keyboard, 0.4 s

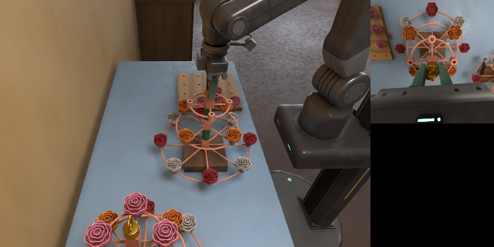R 82 442 616, 0 100 0, 11 0 -99, 27. Base. Camera 727, 1 68 73, 100 -2 0

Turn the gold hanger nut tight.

> e38 x9
